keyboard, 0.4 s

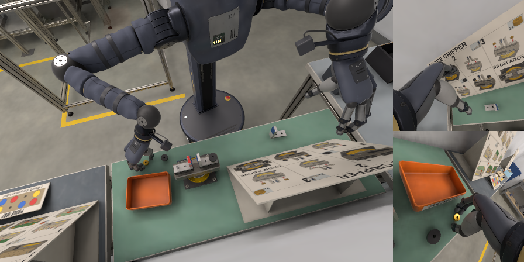R -249 653 194, 0 100 0, -72 0 -69, 29, tips 15 24 124, 24 68 125, 6 68 125, -10 40 63, -22 40 56. L 291 411 242, 0 100 0, -42 0 91, 96, tips 15 12 123, 21 -106 124, 4 -106 125, -13 -107 122, -28 -104 102. Camera 668, -8 90 44, 100 8 0

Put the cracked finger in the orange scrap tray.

R> r31 x1 ring 0 0 3 little 0 0 2
